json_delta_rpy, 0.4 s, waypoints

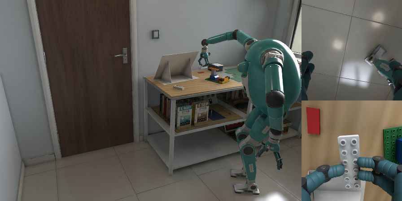R 416 -607 890, -1 -1 -100, -71 70 0, 18, tips 0 -20 130, 12 16 131, -12 16 131. L -7 395 521, 0 -1 -100, 67 -75 1, 126, tips 0 75 145, 12 -74 147, -12 -74 147. Base. Camera 538 1809 1480, 16 -91 -38, -99 -17 0

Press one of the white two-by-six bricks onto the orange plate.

{"right": {"position": {"x": -69.3, "y": 75.1, "z": 53.1}, "rotation": {"roll": 0.3, "pitch": -0.3, "yaw": 5.1}, "grip": 0.03, "thumb": {"thumb_x": 0.0, "thumb_y": 3.5, "thumb_z": -1.7}, "index": {"index_x": 0.0, "index_y": -2.5, "index_z": -1.0}, "middle": {"middle_x": 0.0, "middle_y": -4.0, "middle_z": -2.0}}, "left": {"position": {"x": -0.3, "y": -0.1, "z": -0.4}}, "base": {"forward": 0.2, "left": 0.2, "turn_left": 0.0}}
